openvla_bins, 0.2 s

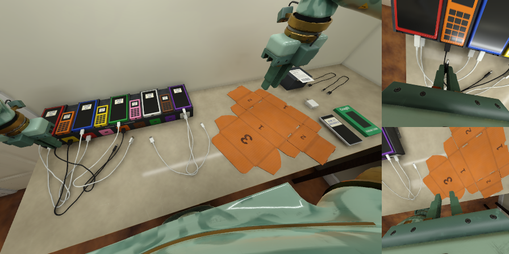R 230 -125 366, 1 56 83, 96 -24 15, 21. L -496 64 464, 0 54 84, 96 -22 15, 8. Base. Camera 1266, 0 -56 -83

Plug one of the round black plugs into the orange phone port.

128 128 128 128 128 128 48 126 126 136 128 128 128 0 128 128 128
